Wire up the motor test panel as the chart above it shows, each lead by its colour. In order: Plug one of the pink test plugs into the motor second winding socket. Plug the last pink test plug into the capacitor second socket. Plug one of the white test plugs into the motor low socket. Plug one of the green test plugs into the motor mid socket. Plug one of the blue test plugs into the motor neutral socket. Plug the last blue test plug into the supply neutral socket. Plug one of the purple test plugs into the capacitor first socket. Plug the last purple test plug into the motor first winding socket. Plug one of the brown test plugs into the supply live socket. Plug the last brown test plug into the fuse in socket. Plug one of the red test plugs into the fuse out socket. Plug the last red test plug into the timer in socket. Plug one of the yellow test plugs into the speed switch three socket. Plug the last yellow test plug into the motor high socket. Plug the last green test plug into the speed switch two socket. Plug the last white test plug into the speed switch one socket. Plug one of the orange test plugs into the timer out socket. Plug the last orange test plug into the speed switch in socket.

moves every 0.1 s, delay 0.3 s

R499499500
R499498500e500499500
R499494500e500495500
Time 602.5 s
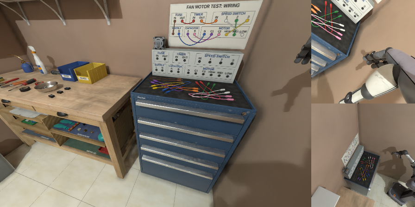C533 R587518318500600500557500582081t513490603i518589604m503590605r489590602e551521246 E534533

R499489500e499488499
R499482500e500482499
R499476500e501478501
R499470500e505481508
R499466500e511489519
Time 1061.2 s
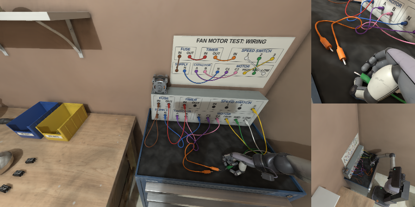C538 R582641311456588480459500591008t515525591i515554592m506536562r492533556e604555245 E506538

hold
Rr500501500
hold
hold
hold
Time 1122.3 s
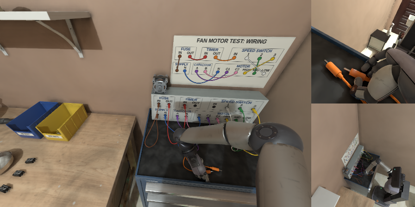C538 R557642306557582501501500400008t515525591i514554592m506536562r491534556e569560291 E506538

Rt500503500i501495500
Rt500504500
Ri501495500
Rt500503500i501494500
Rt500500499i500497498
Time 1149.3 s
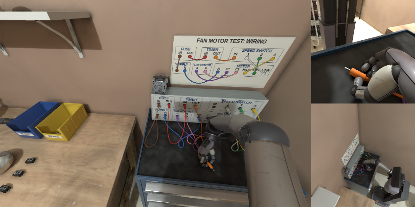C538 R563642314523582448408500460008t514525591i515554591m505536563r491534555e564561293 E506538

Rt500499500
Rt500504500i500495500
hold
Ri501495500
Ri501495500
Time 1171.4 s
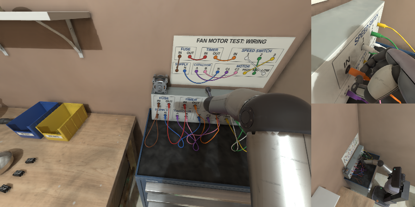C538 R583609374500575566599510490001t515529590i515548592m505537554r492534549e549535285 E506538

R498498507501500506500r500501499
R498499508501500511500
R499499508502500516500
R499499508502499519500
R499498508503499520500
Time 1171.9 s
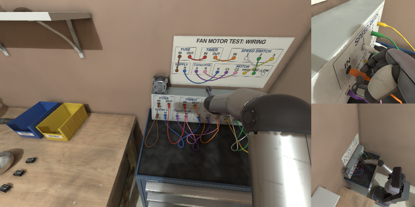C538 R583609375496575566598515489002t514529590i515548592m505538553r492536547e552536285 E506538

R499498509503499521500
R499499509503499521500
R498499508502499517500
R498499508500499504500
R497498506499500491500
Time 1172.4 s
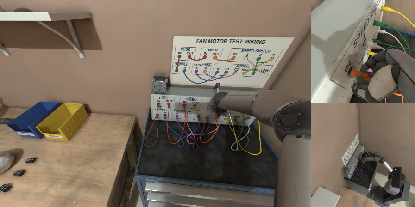C538 R583608377476568569590542490001t513529590i515549592m505538553r492536547e566538282 E506538

R496498506499500481500e466494512
R496498506498500477500e458494514
R496499506498499476500
R496499507498499478500
R497499507499499485500
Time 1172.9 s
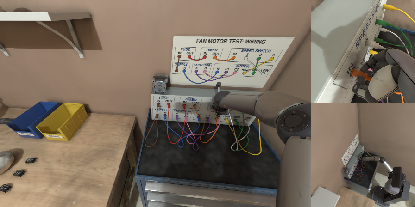C538 R583608377482571568594533489001t513530589i515549593m505538553r492536547e562537283 E506538

hold
hold
hold
R497499501t505514493i504483488
R496499496t502507497i502491495
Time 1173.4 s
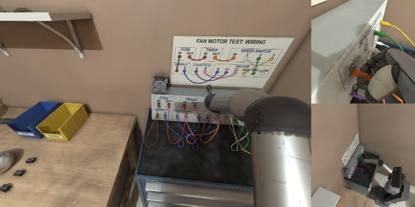C538 R583609377496575566598515489001t513530589i515549593m505538553r492536547e552537287 E506538

R496497493t500499500i500501500
R496495492t500498500i500502500
R496490492t499496500i499503500
R498485490t499495500i499503499
R501481482500494500500t499491500i499510498m500499503r500499503
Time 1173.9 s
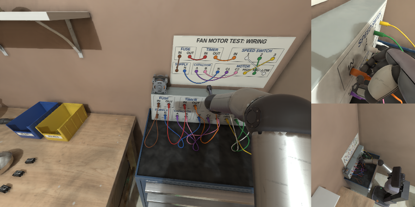C538 R583608375496575566598514490002t514529590i515550593m505538553r492536547e551536284 E506538

R504480473500488500500t500492502m500499506r500498505
R511479465501482499500t500494501i499506499m500498506r500498505
R518481461502478500500t501497500m500500505r500499505e512471462
R527484462503476500500m500500504e520478463
R533490463503476501500t501500500
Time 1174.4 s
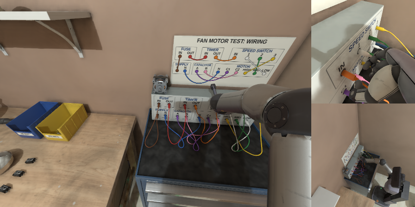C538 R584601367489574566599514501017t513519591i514561591m505536558r492534552e553526275 E506538

R538501462502476502500m500500502r500500501
R540513459500476502500r500500501
R539527457497477501500
R535535457495478499500
R530537463494478497500
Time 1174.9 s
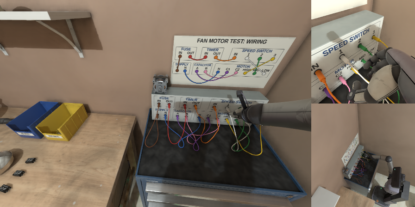C538 R597598352466572561593515534018t514518591i514561591m505536562r492533555e571522258 E506538

R526534471495477495500e526520495
R523528480496476494500e520520503
R519523486497476494500e516519506
R516517491498476494500e514519508
R513513494499476494500e513519509
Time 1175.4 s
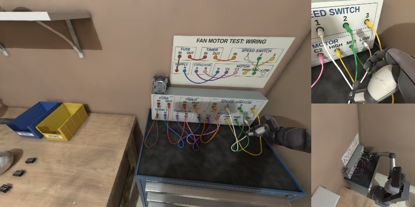C538 R610613337452577542577514562018t514518591i514561591m505536562r492534555e586530251 E506538

R509509496500476495500e511519510
R506506498500477496500
R503503499500484497500
hold
hold
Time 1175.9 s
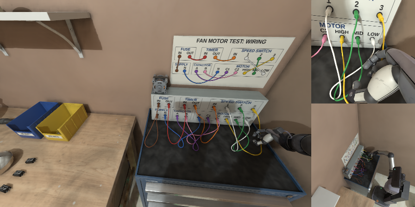C538 R615619334446581523552510585018t514518591i514561591m505536562r492534555e591538255 E506538

R499499499500499500500
hold
hold
hold
R496487492
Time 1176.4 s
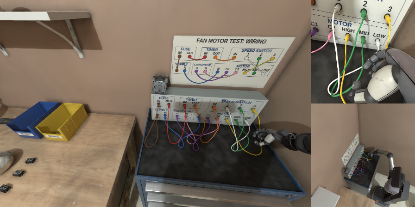C538 R615619333446582519546510588018t514518591i514561591m505536562r492534555e592539256 E506538

R494475483
R493464476
R492462473
R493461473e481472479
R493462474e475471486
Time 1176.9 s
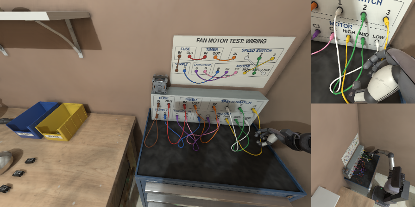C538 R614613329446582519546510588018t514518591i514561591m505536562r492534555e590534251 E506538

R493462475e469471493
R493464476e468474497
R494474483e476483499
Re487492500
R498495497
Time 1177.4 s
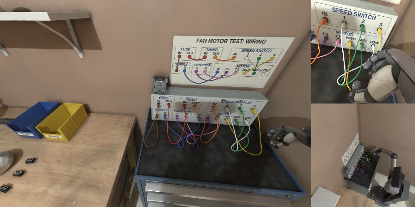C538 R612599319446582519546510588018t514518591i514561591m505536562r492534555e582525246 E506538

hold
hold
hold
hold
hold
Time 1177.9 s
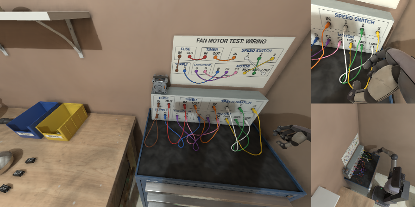C538 R611594316446582519546510588018t514518591i514561591m505536562r492534555e576520245 E506538

R498500501
hold
hold
hold
hold
hold
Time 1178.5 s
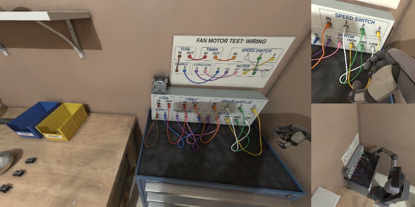C538 R611594316446582518545510588018t514518591i514561591m505536562r492534555e576520246 E506538

hold
hold
hold
hold
hold
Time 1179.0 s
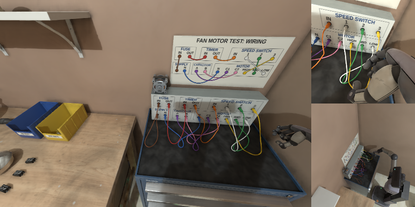C538 R611594316446582518546510588018t514518591i514561591m505536562r492534555e576520246 E506538

hold
hold
hold
hold
hold
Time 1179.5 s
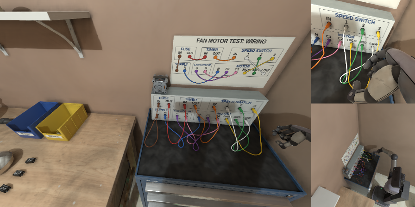C538 R611594316446582518546510588018t514518591i514561591m505536562r492534555e576520246 E506538

done
